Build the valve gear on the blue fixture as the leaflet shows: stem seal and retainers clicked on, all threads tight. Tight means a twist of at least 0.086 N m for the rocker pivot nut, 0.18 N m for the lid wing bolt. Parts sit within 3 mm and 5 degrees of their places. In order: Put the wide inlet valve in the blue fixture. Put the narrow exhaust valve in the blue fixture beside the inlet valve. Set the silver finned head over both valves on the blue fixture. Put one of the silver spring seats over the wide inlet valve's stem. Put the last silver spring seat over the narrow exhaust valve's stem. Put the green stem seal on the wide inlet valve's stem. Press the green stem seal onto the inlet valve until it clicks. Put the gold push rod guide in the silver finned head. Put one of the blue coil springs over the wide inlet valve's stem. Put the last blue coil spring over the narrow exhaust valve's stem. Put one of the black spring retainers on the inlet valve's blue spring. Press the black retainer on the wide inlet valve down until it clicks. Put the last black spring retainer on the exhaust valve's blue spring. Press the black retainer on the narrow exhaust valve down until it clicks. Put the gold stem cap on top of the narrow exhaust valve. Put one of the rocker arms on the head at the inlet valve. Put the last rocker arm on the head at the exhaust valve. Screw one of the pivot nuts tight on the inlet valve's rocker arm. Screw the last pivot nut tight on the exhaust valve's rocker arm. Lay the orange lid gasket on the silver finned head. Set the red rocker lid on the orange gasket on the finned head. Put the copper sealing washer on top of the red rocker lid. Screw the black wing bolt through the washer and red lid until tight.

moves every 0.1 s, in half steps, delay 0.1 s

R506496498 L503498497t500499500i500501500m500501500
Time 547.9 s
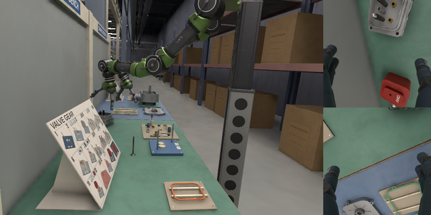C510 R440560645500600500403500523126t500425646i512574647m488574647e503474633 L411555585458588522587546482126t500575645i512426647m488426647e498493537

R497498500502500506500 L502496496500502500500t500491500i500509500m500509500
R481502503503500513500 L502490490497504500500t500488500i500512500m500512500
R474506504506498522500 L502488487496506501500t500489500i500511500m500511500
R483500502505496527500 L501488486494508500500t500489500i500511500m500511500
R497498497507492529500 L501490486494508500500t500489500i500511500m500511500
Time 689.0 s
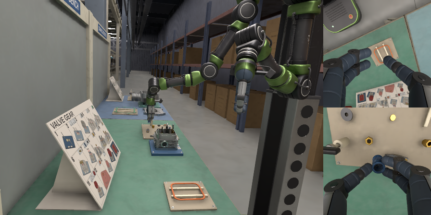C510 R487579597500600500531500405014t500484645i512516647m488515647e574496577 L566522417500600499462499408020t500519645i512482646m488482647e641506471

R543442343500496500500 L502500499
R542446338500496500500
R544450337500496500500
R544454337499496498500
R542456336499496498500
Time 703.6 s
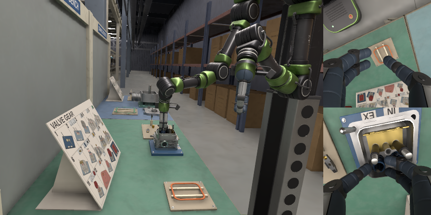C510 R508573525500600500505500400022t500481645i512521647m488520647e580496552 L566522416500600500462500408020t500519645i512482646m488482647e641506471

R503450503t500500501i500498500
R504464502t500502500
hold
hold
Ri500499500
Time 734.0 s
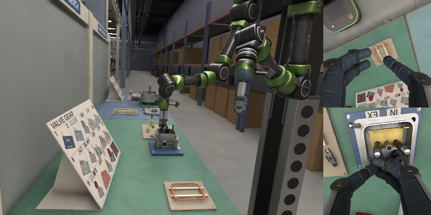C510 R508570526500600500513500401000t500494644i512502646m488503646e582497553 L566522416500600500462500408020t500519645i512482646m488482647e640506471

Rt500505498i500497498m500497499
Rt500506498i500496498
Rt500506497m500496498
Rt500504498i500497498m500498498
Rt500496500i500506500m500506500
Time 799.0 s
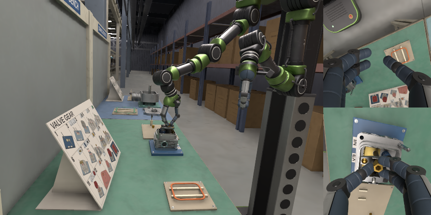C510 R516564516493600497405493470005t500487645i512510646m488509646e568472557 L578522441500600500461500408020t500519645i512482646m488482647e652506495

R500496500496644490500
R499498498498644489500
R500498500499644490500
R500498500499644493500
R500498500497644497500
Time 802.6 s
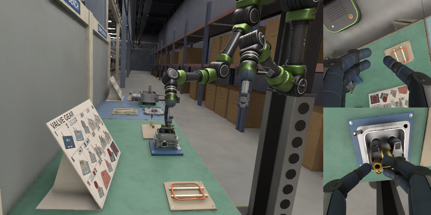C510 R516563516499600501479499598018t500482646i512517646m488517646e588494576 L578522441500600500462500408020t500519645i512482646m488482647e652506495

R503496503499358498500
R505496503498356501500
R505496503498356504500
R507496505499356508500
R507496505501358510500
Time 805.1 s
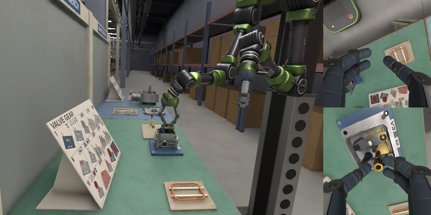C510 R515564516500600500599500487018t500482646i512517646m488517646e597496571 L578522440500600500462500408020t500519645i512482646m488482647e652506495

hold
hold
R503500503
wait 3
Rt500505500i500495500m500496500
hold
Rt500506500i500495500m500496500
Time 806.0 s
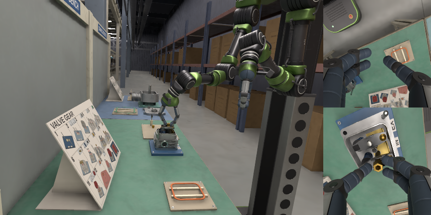C510 R516564516500600500599500487014t500484646i512515647m488515646e597497571 L578522440500600500461500408020t500519645i512482646m488482647e652506495

Rt500503500i500495500m500496500
Rt500500499i500495500m500496500
Rt500500499i500500499m500495500
Ri500501499m500495500
Rm500495500
R501498502m500494499
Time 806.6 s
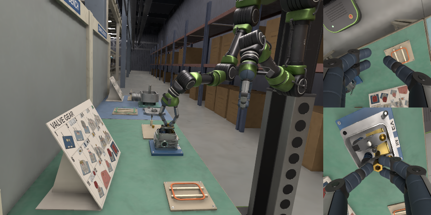C510 R516564516500600500599500487009t500485646i512511646m488511647e597497571 L578522440500600500461500408020t500519645i512482646m488482647e652506495

Rt500503499i500498500m500497499
Rt500506498i500495499m500495498
Rt500509496i500493497m500493496
R501498502500510500500
R503498503500548500500t500506498i500496499m500495498
R503498503500592500500
R503498503500626500500
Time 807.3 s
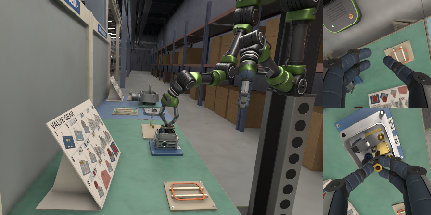C510 R516564516500600500597500474006t500486645i512510646m488509647e596496570 L578522441500600500461500408020t500519645i512482646m488482647e652506495

R503498503500640500500
R503498503498642501500t500507498m500494498
R504498505497642503500t500508497i500496498m500494497
R505498503494642505500t500509497i500495498m500493497
R505498503491642505500
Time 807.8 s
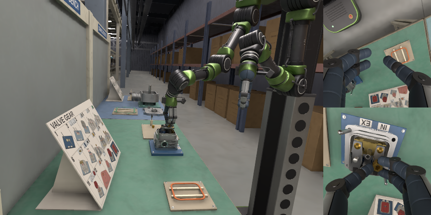C510 R516564516498600498533499405005t500486645i512510646m488508647e585485558 L578522440500600500461500408020t500519645i512482646m488482647e652506495

R505498503491642502500
R505498503489644499500
R504498502489644496500
R504498502490644495500
R503498500491642492500
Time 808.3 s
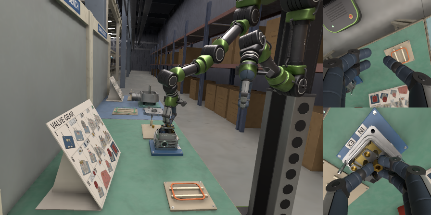C510 R516564516493600496437493422005t500487645i512510646m488508647e572473554 L578522441500600500461500408020t500519645i512482646m488482647e652506495

R503498500491642492500
R503498500492644491500
R502498499494644490500
R502498499496644490500
R502498499499644490500
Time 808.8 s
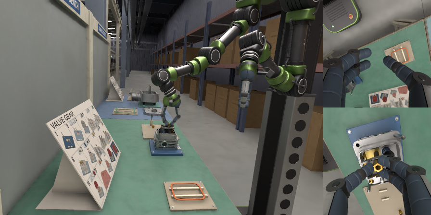C510 R516564516496600499401496512005t500487645i512510646m488508647e569475561 L578522441500600500462500408020t500519645i512482646m488482647e652506495

R500498500499644493500
R500498500498644494500
R500498500497642497500
R500498500497642500500
R501498502498642501500
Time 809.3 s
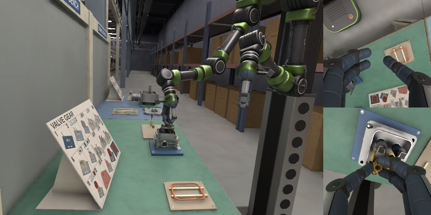C510 R516564515500600501458499591005t500487645i512510646m488508647e581489572 L578522440500600500462500408020t500519645i512482646m488482647e652506495

R501498502498642501500
R501498502498638501500
R501498502498630501500
R501496502497594503500
R501496502498554504500
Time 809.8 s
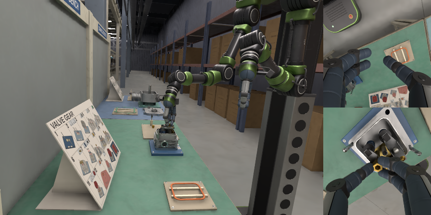C510 R516564515501600500552499586005t500487645i512510646m488508647e595498578 L578522440500600500462500408020t500519645i512482646m488482647e652506495

hold
Rt500506498i500497499m500496499
hold
Rm500495498
Rt500503499i500498499m500497499
R501498502t500501500i500499500m500499500
Rt500499500i500501500m500501500
Rt500497500i500503500m500503500
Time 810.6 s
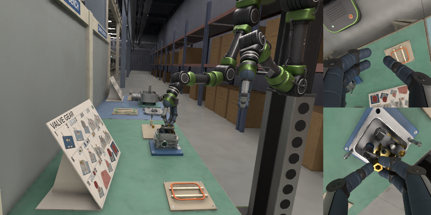C510 R516564515500600500564500577007t500486646i512511647m488510648e598499578 L578522441500600500461500408020t500519645i512482646m488482647e652506495

Rt500496499i500504499m500504499
Rt500495500i500505500m500508500
Rt500498500i500505500m500507499
Ri500503500
R504498502500480500500i500501500m500501500 L501498502
R504494502502440499500
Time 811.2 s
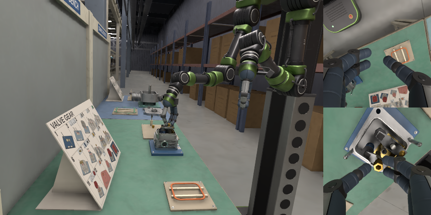C510 R516564515500600500564500577019t500482646i512517646m488518647e598499578 L578522441500600500461500408020t500519645i512482646m488482647e652506495

R503492503502400499500m500499500
R501492502499372498500
R501494502497362500500
R503496500497358500500
R503496500499358498500
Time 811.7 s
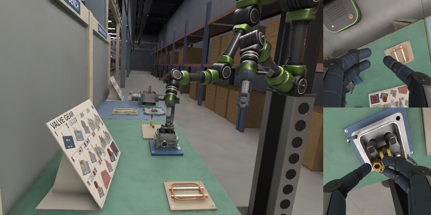C510 R516563516500600501505499600018t500482646i512517646m488517647e591496577 L578522441500600500462500408020t500519645i512482646m488482647e652506495

R503496500499358498500
R504496502499358498500
R505496503498356501500
R504496505500356506500
R504496505499358508500
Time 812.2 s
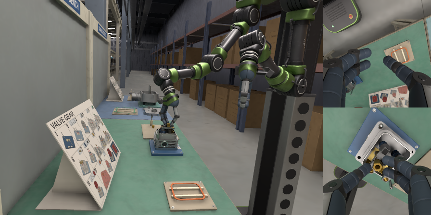C510 R516563516498600500418499558018t500482646i512517646m488517647e575483568 L578522440500600500461500408020t500519645i512482646m488482647e652506495

R507496505501358507500
R507496505504358507500
R505496503507358508500
R504496505508358506500
R501496504510358505500
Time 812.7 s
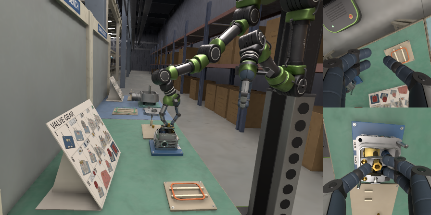C510 R516563516494600496408493462018t500482646i512517646m488517647e568472557 L578522440500600500461500408020t500519645i512482646m488482647e652506495

R501496504511356504500
R501498504511356501500
R501498504511356498500
R500498503510358496500
R498498501509358498500
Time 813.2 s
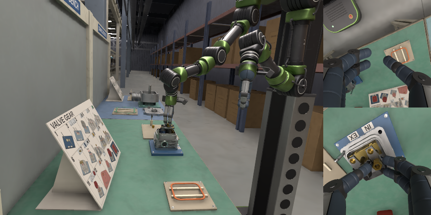C510 R516563516498600497484496401018t500482646i512517646m488517647e576476554 L578522440500600500462500408020t500519645i512482646m488482647e652506495

R501498502506358500500
R500498503503358500500
R500500503501356502500
R500504503500356503500
R497506503498374504500
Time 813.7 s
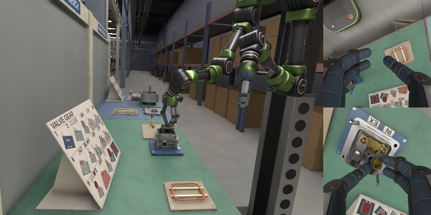C510 R516563516502600500575499433018t500482646i512517646m488517647e590490563 L578522440500600500461500408020t500519645i512482646m488482647e652506495

R497504503498416504500
hold
hold
hold
hold
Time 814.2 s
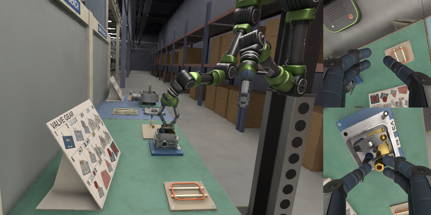C510 R515564516500600501599500485018t500482646i512517646m488517647e596496570 L578522441500600500462500408020t500519645i512482646m488482647e652506495

Rt500503500i500498500m500498500
Rt500505500i500496500m500495500
Rt500505500i500496500
Rt500505500i500496500m500495500
Rt500505500i500495500m500499500
